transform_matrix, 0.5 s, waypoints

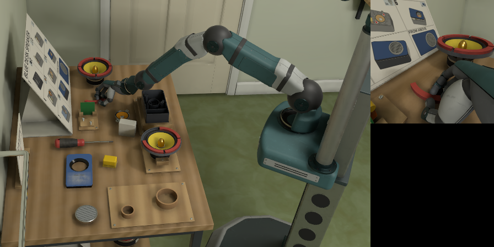R 813 38 -7, 41 49 -77, 77 -64 0, 1, tips 17 35 106, 19 57 107, 6 45 65. Base. Camera -5 1464 1278, 23 -73 -64, -92 -38 10
matrix: 0.497 0.766 0.408 0.813 0.591 -0.643 0.487 0.038 0.635 -0.001 -0.772 -0.007; gripper: 0.001; thumb: 0.017 0.035 0.106; index: 0.019 0.057 0.107; middle: 0.006 0.045 0.065
base: 0.000 0.000 0.000

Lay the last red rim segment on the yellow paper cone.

matrix: 0.479 0.830 0.287 0.811 0.708 -0.558 0.432 0.047 0.518 -0.004 -0.855 0.072; gripper: 0.000; thumb: 0.018 0.036 0.105; index: 0.019 0.056 0.106; middle: 0.006 0.044 0.069
